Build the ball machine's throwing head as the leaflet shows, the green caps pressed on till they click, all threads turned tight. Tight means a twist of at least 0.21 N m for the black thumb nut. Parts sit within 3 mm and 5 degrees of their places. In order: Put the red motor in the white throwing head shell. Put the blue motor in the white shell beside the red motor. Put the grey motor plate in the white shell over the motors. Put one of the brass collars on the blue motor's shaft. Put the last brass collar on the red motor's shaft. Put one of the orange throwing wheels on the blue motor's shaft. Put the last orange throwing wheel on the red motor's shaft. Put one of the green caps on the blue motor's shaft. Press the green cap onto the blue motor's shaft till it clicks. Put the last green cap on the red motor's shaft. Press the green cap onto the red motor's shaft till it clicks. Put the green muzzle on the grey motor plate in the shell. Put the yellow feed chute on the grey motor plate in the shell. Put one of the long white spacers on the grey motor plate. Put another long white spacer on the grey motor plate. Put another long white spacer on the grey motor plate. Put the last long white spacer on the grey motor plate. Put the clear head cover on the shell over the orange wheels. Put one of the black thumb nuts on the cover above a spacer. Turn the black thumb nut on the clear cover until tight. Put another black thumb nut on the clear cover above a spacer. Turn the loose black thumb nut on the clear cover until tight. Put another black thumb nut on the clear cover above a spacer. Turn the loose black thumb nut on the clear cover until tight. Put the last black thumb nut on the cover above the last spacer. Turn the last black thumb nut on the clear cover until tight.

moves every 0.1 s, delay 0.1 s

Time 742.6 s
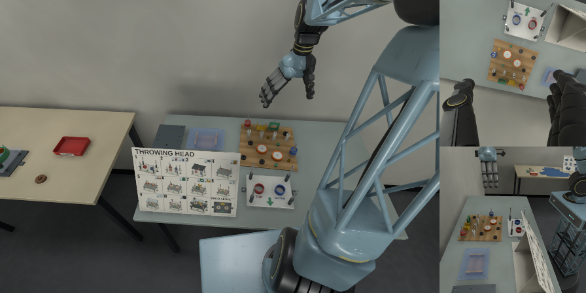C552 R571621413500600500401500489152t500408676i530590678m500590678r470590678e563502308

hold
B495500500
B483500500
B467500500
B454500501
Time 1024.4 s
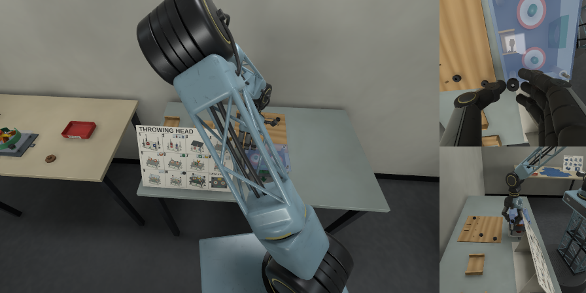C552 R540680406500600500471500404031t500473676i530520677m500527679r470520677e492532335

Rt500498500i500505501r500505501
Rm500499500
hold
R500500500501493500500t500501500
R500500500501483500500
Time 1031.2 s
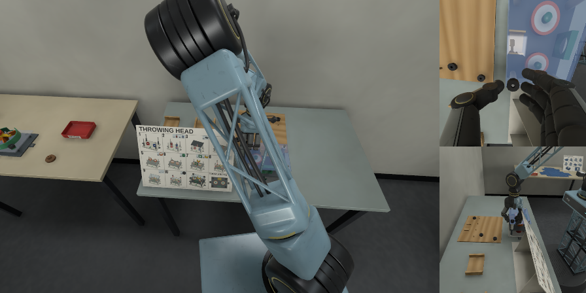C552 R540680406500600500501500400033t500470676i530527678m500527678r470527678e497529335

R500499499501450500500
R499500499501450500500
R500500499500450500500
R501500499500449501500
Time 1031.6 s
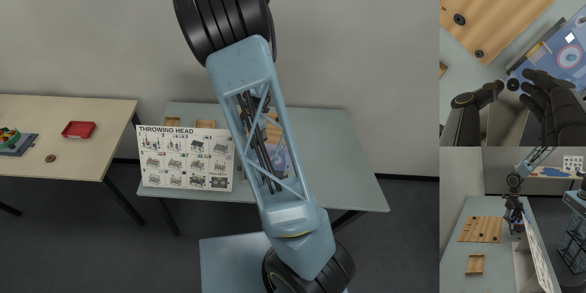C552 R540679406500600500568500426033t500470676i530527678m500527678r470527678e508524335

R500500499500448501500
R500499499500456500500
R500499500500467500500
R500500500500481500500
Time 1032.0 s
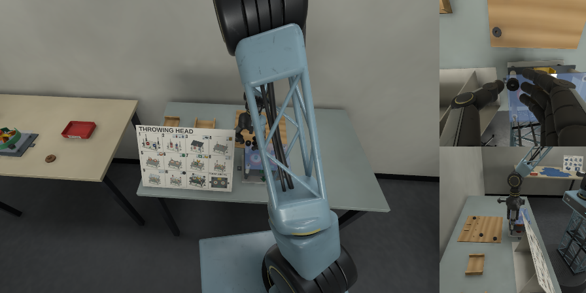C552 R540679406500600500599500489033t500470676i530527678m500527678r470527678e518520336

hold
hold
hold
hold
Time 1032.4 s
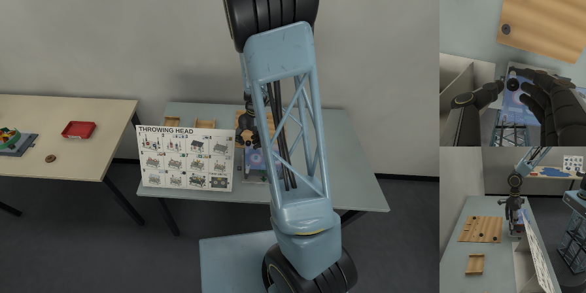C552 R540679406500600500600500506033t500470676i530527678m500527678r470527678e521520336

Ri500499500
Rt500504500i500496500m500496500r500496500
Ri500495500
Rt500504500i500495500r500496500
Rt500504500i500495500m500496500r500496500
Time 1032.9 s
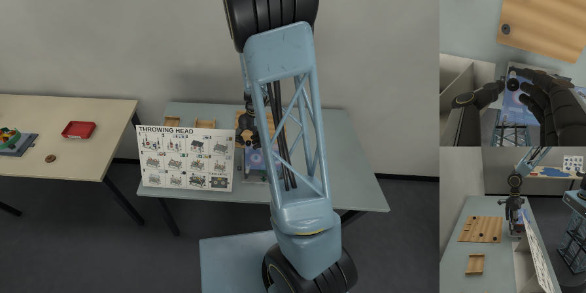C552 R540679406500600500600500506029t500472676i530524678m500525678r470524678e521520336

Rt500504500m500501500r500496500
Rt500501500i500499500m500499500r500501500
Rt500505498i500499499m500497499r500499499
Rt500509496i500497498m500494498r500497498
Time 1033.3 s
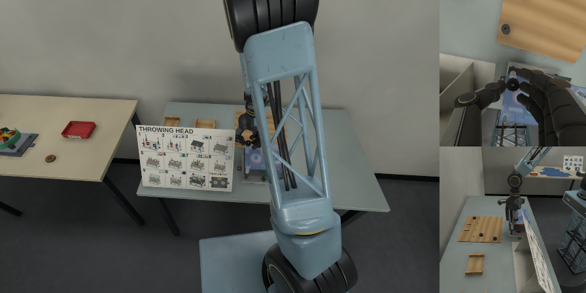C552 R540679406500600500600500506026t500475676i530520678m500524678r470521678e521520336

Rt500511496i500496498m500493498r500495498
Ri500496499m500492498r500495499
hold
R501500500500499500500i500498500
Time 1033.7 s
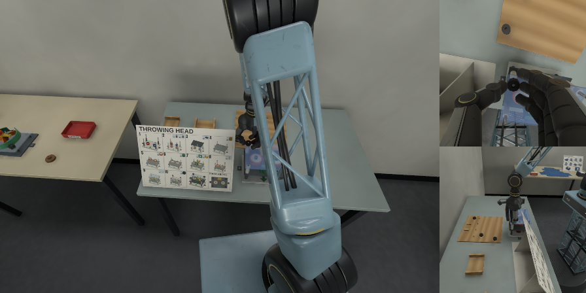C552 R540679406500600500600500506023t500477675i530516676m500524678r470516676e521520336

Ri500498500m500491498
R501500500500501500500t500510497
R501500500500509500500r500499500
R500500500500518500500
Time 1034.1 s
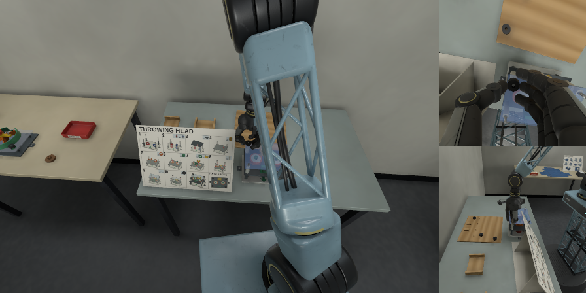C552 R540679406500600500600500502023t500478675i530514676m500523678r470516676e520520336

R500500500500532500500
R501500501500545500500i500499500m500490497
R501500501500551500500r500499500
R501501501500551500500t500510497
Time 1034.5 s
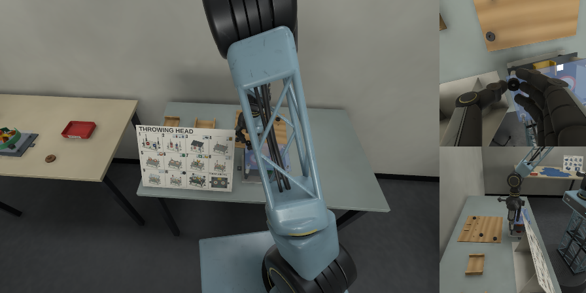C552 R540679406500600500589500455022t500478675i530514676m500523678r470515676e515521336

R501500500500551500500
R501500500500551500500
R501501500500551500500m500490497
R501501500499551499500
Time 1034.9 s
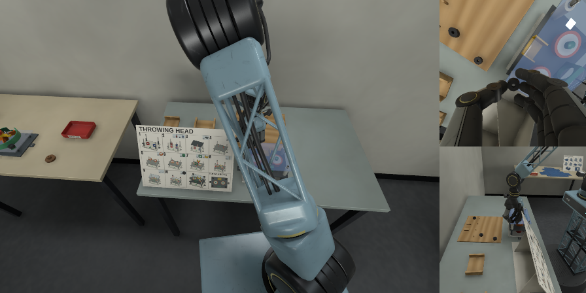C552 R540679406500600501526501404022t500478675i530513676m500523678r470514676e502527335

R501500499499545499500t500509497
R501501499500536500500e477513500
R501501499500524500500
Rt500508497r500501500
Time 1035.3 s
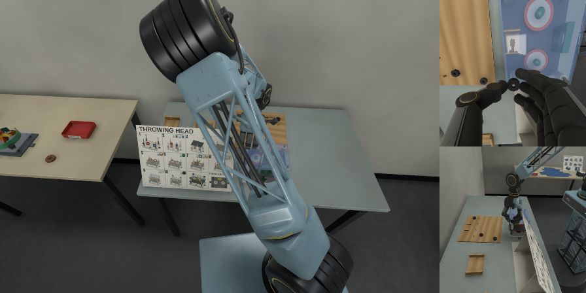C552 R540680407500600500476500403022t500478675i530513676m500523678r470514676e494532335

hold
hold
R500500499500500500500t500504499m500495499
Rt500501500m500499500r500499500
Rt500499500i500501500m500501500r500499500
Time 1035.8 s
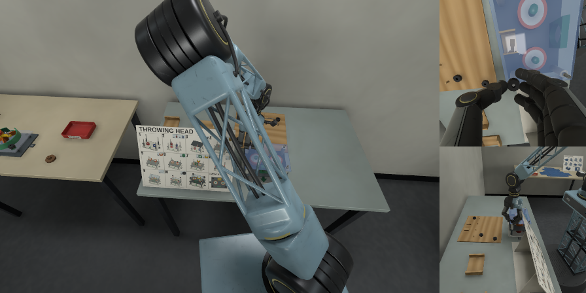C552 R540680407500600500471500404022t500478675i530513676m500523678r470515676e492533335

Rr500501500
Rt500499500i500502500m500501500r500502500
Ri500502500m500502500
Rt500495499i500506500m500505499r500506500
Rt500494500i500510501m500504500r500509501
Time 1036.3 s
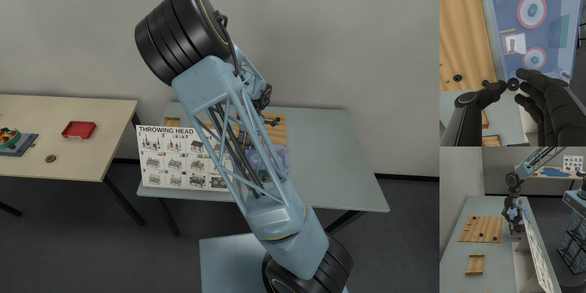C552 R540680406500600500471500404026t500476676i530515676m500525678r470516676e492533335

Rt500493500i500510502m500502500r500509502
Rt500497501i500508502m500499501
R500500500500495500500t500500501m500498500r500504501
R500500500500485500500t500501500
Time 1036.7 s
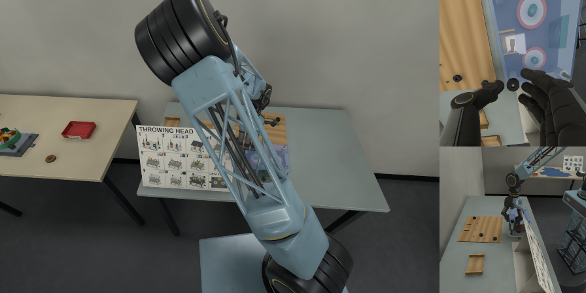C552 R540680406500600500472500404035t500470676i530525678m500528678r470525678e492533335

R500499500500473500500
R501499500500460500500
R500499499500452501500
R500499499500450501500
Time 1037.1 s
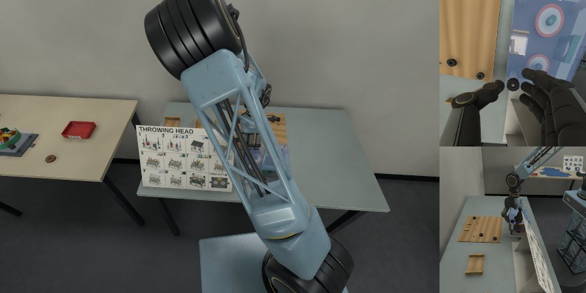C552 R540680406500600500508500400033t500471676i530526678m500527678r470527678e497529335

R500499500500450500500
R500499500500450500500
R500500500500450500500
R501499499500449501500
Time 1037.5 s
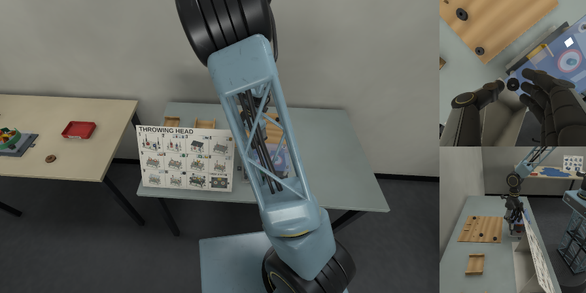C552 R540680406501600500573499432033t500471676i530526678m500527678r470527678e509524336

R501500499500451501500
R500499499500460501500
R500500500500472500500
R500500500500486500500
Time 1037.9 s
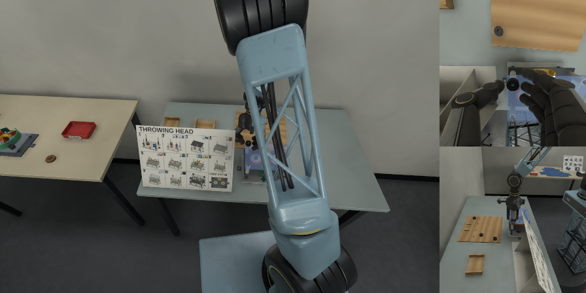C552 R540680406500600500600500494033t500471676i530526678m500527678r470527678e519520336

hold
hold
hold
hold
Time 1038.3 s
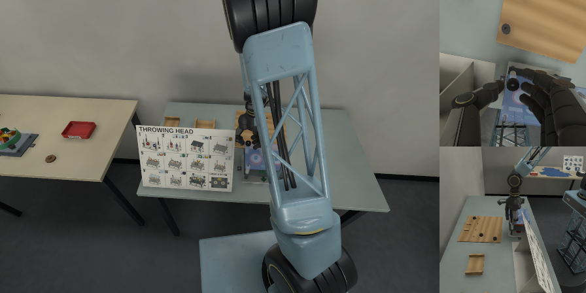C552 R540680406500600500600500506033t500471676i530526678m500527678r470527678e521520336

Rt500502500i500497500m500497500r500498500
Rt500505500i500495500m500495500r500496500
Ri500495500m500495500
Rt500504500i500495500m500495500r500496500
Rt500504500m500499500r500496500
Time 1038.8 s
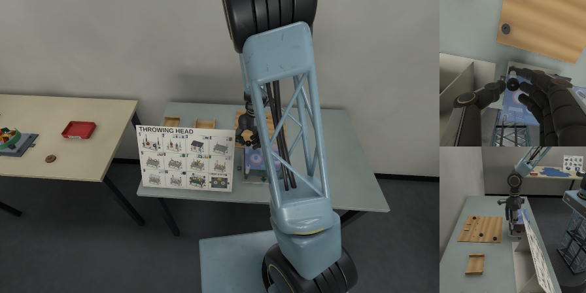C552 R540680406500600500600500506025t500475676i530522678m500523678r470524678e521520336

Rt500503499i500499499m500498499r500499500
Rt500507497i500497498m500495498r500498499
Rt500511496i500496498m500493497r500497498
hold
R500500500i500496499m500491498r500496499
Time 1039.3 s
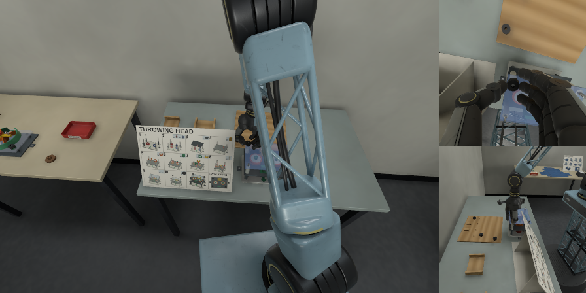C552 R540680406500600500600500506022t500477675i530518677m500523678r470520677e520520336

hold
Ri500498500
R501500500500503500500t500509497m500490497
R500500500500512500500i500499500r500499500
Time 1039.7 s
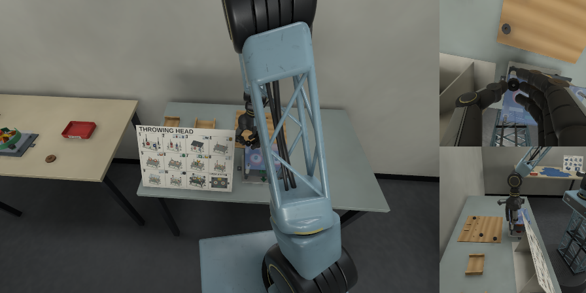C552 R540680406500600500600500506021t500478675i530515676m500523678r470517676e520520336

R500500500500523500500t500510497m500490497
R500500500500537500500i500499500
R500500500500548500500
R500501500500551500500i500499500m500489497r500499500
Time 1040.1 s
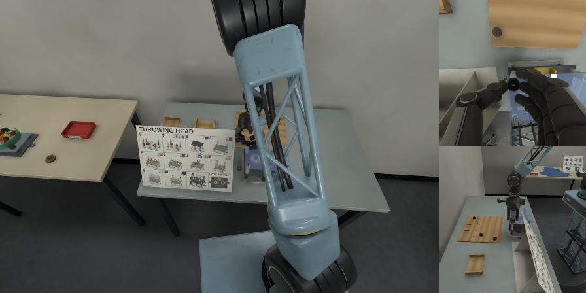C552 R540680406500600500597500474021t500479675i530514676m500523678r470516676e516521336

R501501500500551499500
R501500500500551499500
R500501500500550500500t500508497m500490497
R501501500500550500500i500501500r500501500
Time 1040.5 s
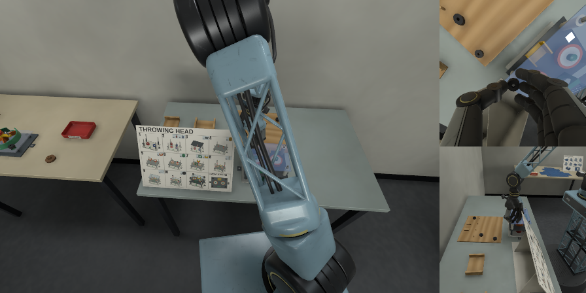C552 R540680406500600500553500415021t500479675i530513676m500523678r470515676e505525335

R501501500499549500500t500507498i500501501r500502501
R500501500500542499500m500491498e473516499
R500500499500531499500
R500500499500517500500t500506498
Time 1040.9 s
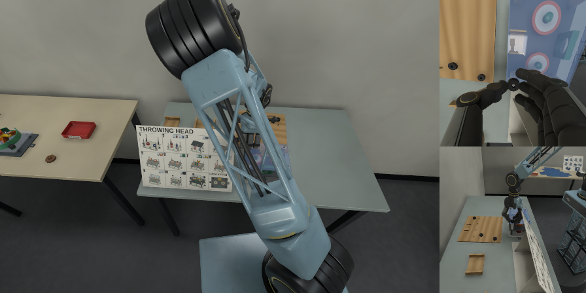C552 R540680406500600500487500401021t500479675i530514677m500523679r470516676e495531335

R501501500500506500500t500506498i500501500m500492498
R500501499500501500500t500505498m500493498r500501500
R500501499t500503499i500502500r500502500
Rt500503499m500495498
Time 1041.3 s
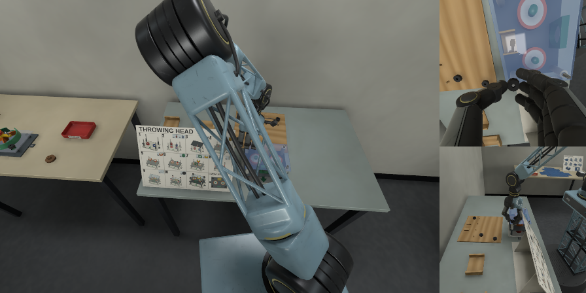C552 R540680406500600500471500404022t500478676i530515677m500523679r470517677e492533335

Rt500502500i500500501m500498500r500500501
Rt500501500i500499500m500501500r500499500
Rt500499500i500499500r500499500
Ri500501500m500501500r500500499
Rt500499500i500502500m500501500r500502500
Rt500497500i500503500m500503500r500504500
R500500500t500494500i500508500m500505500r500507501
Rt500493500i500509501m500503500r500507501
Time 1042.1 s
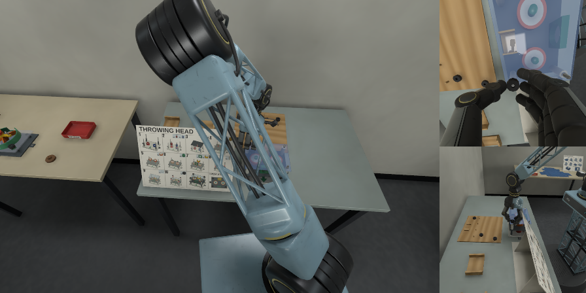C552 R540680406500600500471500404026t500475676i530517677m500525679r470519677e492533335

Rt500496500
Rt500499500i500505501m500499499r500504501
hold
R500500500500499500500
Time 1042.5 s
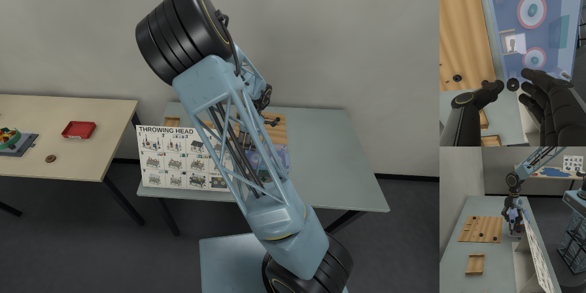C552 R540680406500600500471500404034t500470676i530525678m500528679r470525678e492533335

R500500500500491500500i500501500
R500499500500481500500
R500498500500468500500
R500498500500456500500
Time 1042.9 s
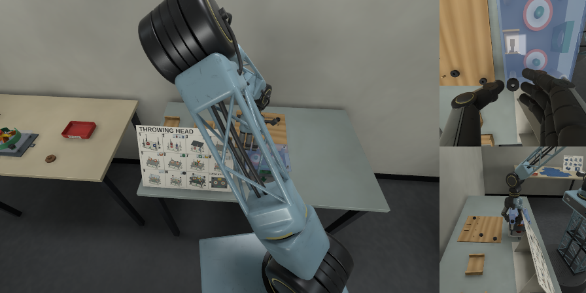C552 R540680406500600500485500401033t500470676i530527678m500527678r470527678e494531335

R500499500500451500500
R500499499500450501500
R500500499500450501500
R501500499500450500500
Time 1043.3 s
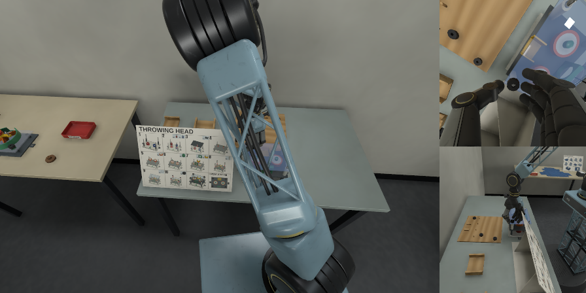C552 R540679406500600500558500418033t500470676i530527678m500527678r470527678e508524335

R500500500500449500500
R500499499500448500500
R501499500500454501500
R501500499500465501500
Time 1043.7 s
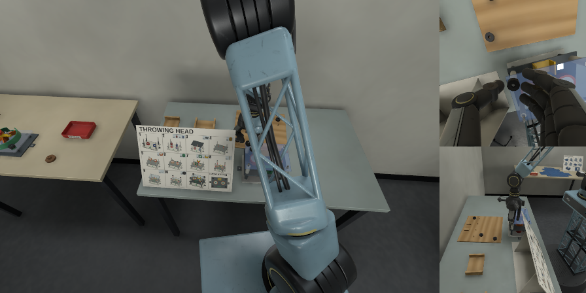C552 R540680406501600500596499471033t500470676i530527678m500527678r470527678e516521336

R500500500500478500500
hold
hold
hold
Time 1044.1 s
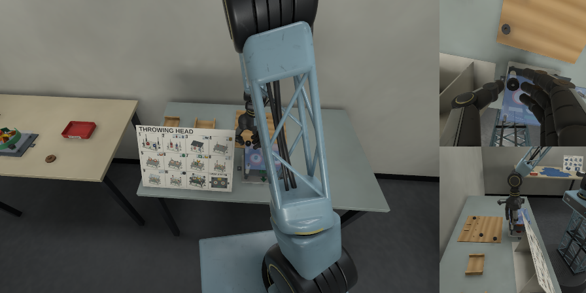C552 R540679406500600500600500506033t500470676i530527678m500527678r470527678e521520336

hold
Rt500502500i500497500m500498500r500498500
Rt500505500i500494500m500495500r500495500
R500501500t500505500
Rt500505500i500495500m500495500r500495500
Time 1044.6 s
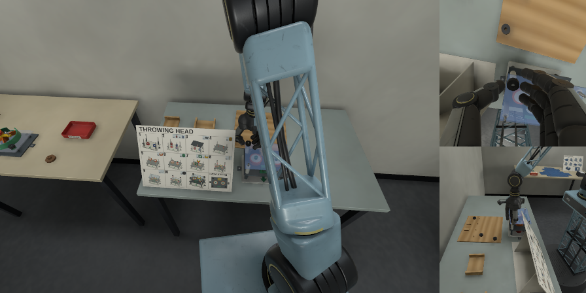C552 R540680406500600500600500506028t500473676i530524678m500524678r470524678e521520336

Rt500501500i500499500m500499500r500499500
Rt500503498i500499499m500498499r500499499
Rt500506498i500498499m500497499r500498499
Rt500508497i500497498m500496498r500497498
Rt500508498i500496499m500494499r500496499
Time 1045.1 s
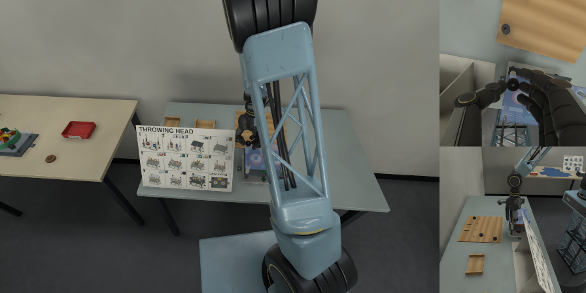C552 R540680406500600500600500506023t500477675i530520677m500523678r470520677e520520336

Rm500494498
R500500500500499500500
Rt500507498i500498500m500493498r500498500
R501500500500502500500m500492498
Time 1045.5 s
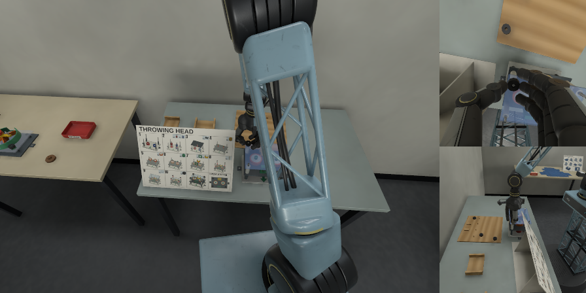C552 R540680406500600500600500506022t500478675i530516677m500523678r470517677e520520336

R501500500500511500500
R500500500500522500500t500507498i500499500
R500501500500536500500t500509497i500499500m500492498r500499500
R500501500500547500500t500510497i500498500m500491498r500498500
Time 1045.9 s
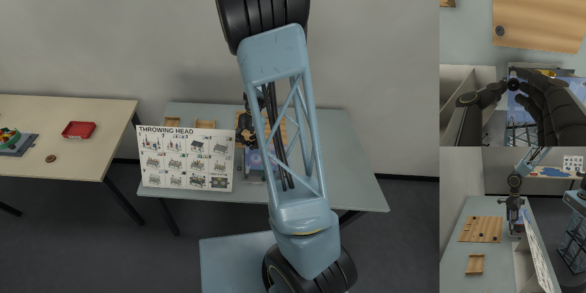C552 R540680406500600500599500484022t500478675i530515677m500523678r470516676e518520336

R500500500500551500500i500498499
R500501500500551500500e470512498
R501501500500551500500t500508498
R501501500500551499500t500506498i500501501m500493498r500501500
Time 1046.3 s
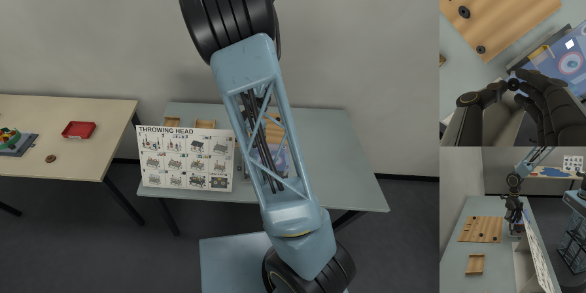C552 R539680406500600500562500422021t500479675i530513676m500523678r470514676e508524336

R501501500499551499500t500504498i500502501r500502500
R500501500499550500500t500503499i500503502m500494499r500503501
R501501499500542500500t500503499m500495499
R501501499500532500500t500504499m500493498
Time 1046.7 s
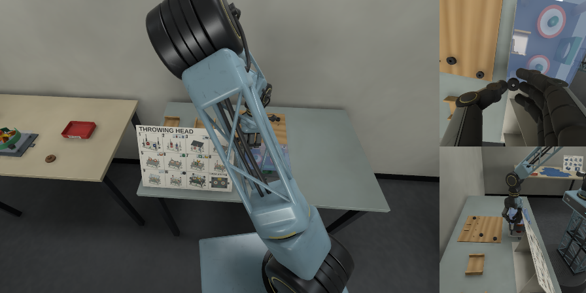C552 R540680406500600500494500400022t500478675i530515677m500523679r470516677e496530335

R500501500500519500500t500505499
Rt500505499m500494498
Rt500504499m500495499
Rt500503499i500501500
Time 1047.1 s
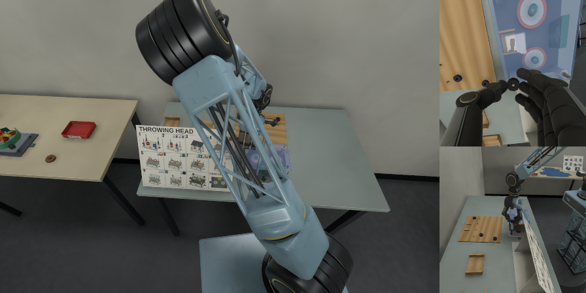C552 R540680407500600500471500404022t500478676i530516678m500523679r470517677e492533335

Rt500502499m500496499r500501500
Rt500501500m500498499
Rt500499500i500499500m500500499r500501500
Ri500501500m500501500
Rt500499500r500501500
Rt500499500i500502500m500501500
Rt500497500i500503500m500502500r500503500
Rt500493500i500507500m500505500r500507500
Ri500509500r500507500
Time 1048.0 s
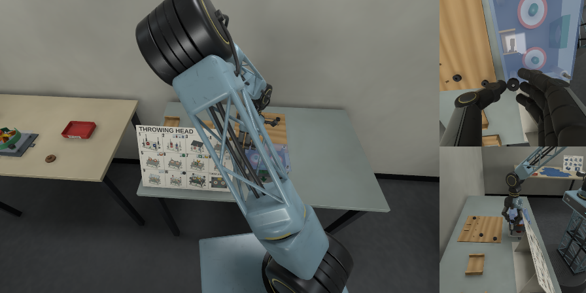C552 R540680406500600500472500404027t500475676i530519678m500525678r470519677e492533335

Rt500497500m500502500r500506501
hold
R500499499500492500500m500499500
R500499499500482500500r500501500
